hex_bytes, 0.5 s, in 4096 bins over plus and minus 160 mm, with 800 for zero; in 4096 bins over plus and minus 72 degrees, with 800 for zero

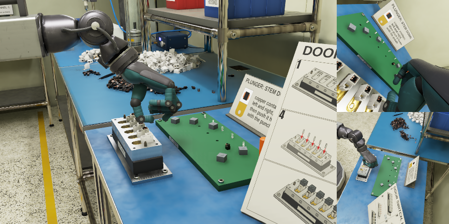R -30 283 717, 6 95 -32, 97 2 24, 3, tips 17 32 104, 18 64 104, 6 36 86, -9 31 78, -18 32 70. Base. Camera 368, -1 34 94, 100 4 0

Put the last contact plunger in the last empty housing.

7ACD3699A7DB7F37D5F6580080080080080080080080880F800800800800800800800800800
